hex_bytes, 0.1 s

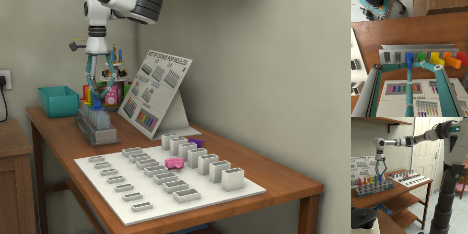R -264 280 1403, -2 100 2, 14 -2 99, 7, tips 0 -10 197, 9 7 198, -7 5 197. Base. Camera 419, 0 25 97, 100 0 0

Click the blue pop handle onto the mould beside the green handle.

8058037D7800800800D837FA7D981083081F8207D581B818800800800
